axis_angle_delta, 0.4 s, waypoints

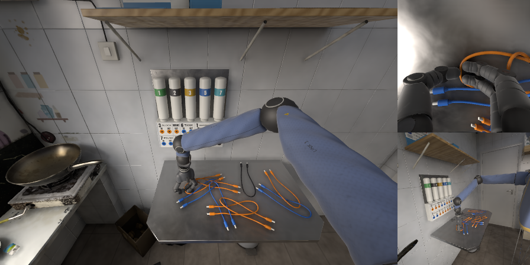R 722 164 3, 0 0 -100, 58 -82 1, 2, tips 0 -18 159, 15 6 161, -15 7 161. Base. Head 7 31. Camera 147 10 772, 85 11 -52, 13 -99 0

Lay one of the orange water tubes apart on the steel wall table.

position: 0.0 0.1 0.7; gripper: 0.0; thumb: 0.0 0.5 -0.1; index: 0.0 -0.2 -0.2; middle: 0.0 -0.3 -0.2
base: 0.0 0.0 0.0
head: -0.1 0.1
